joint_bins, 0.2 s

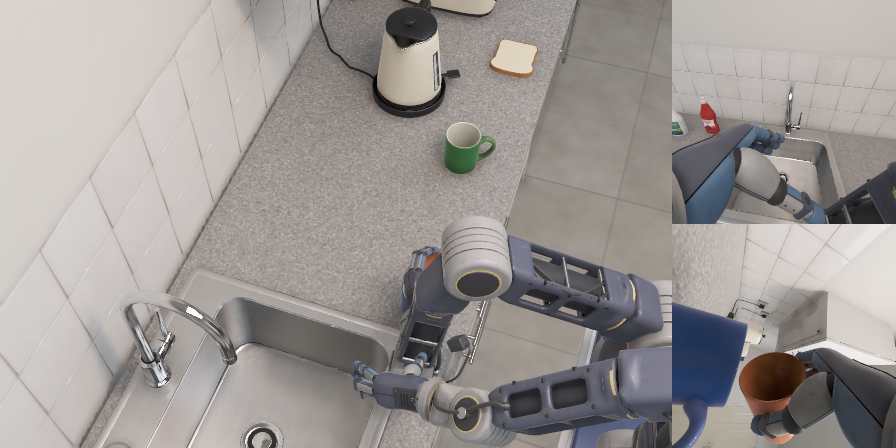R joints -16 55 6 117 99 -100 -62, 593 -207 1062, -36 -88 -30, 72 -47 51, 62, tips 12 2 104, 18 77 105, 4 77 105, -11 73 102. L joints 4 -10 -8 144 -77 -25 123, 588 100 1256, 33 -70 -63, -88 -48 7, 81, tips 13 10 103, 18 -89 104, 3 -89 105, -11 -90 102. Torso joints 667. Camera 414 657 2444, 24 -53 -81, -93 -35 -4

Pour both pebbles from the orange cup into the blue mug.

128 127 129 127 128 129 128 151 128 128 128 128 128 128 128 128 128 128 128 128 128 128 128 128 128 128 128 255 128 128 128 128 128 128 128 128 128 128 128 128 128
